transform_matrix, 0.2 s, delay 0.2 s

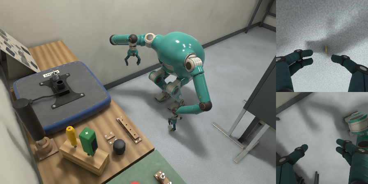R 417 -188 590, -1 -1 -100, -89 46 1, 75, tips 0 -47 145, 12 46 147, -12 46 146. L 295 270 52, 0 0 -100, 50 87 0, 42, tips 0 31 129, 12 -29 131, -12 -29 130. Base. Camera 1302 849 1523, -50 -54 -68, -75 66 4
right matrix: -0.460 -0.888 -0.011 0.417 -0.888 0.460 -0.008 -0.188 0.012 0.006 -1.000 0.590; gripper: 0.075; thumb: 0.000 -0.047 0.145; index: 0.012 0.046 0.147; middle: -0.012 0.046 0.146
left matrix: -0.866 0.500 0.004 0.295 0.500 0.866 -0.003 0.270 -0.005 -0.001 -1.000 0.052; gripper: 0.042; thumb: 0.000 0.031 0.129; index: 0.012 -0.029 0.131; middle: -0.012 -0.029 0.130
base: 0.000 0.000 0.000

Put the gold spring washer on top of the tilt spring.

right thumb: 0.000 -0.047 0.146
left matrix: -0.866 0.499 0.004 0.296 0.499 0.866 -0.003 0.270 -0.005 0.000 -1.000 0.038; gripper: 0.043; thumb: 0.000 0.031 0.130; middle: -0.012 -0.028 0.130
